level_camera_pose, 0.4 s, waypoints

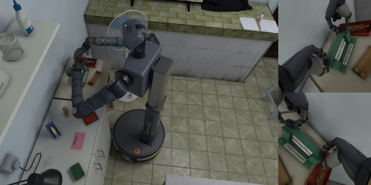R -437 1306 1223, 0 100 0, -99 0 -12, 26, tips 15 24 124, 24 66 125, 6 66 125, -10 41 66, -21 39 59. L -453 1304 1052, 0 100 0, 73 0 -68, 26, tips 15 -25 124, 24 -66 125, 6 -66 125, -10 -40 66, -21 -39 60. Base. Camera 1418, 3 82 57, 100 -4 0
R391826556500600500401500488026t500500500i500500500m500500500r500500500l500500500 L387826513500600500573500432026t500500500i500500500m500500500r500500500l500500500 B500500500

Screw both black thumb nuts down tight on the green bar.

R391826556500600500403500526006t505541483i497480492m499481491r500500495l501500496 L387826513500600500542500409005t505458481i497522492m499520491r500500495l501499495
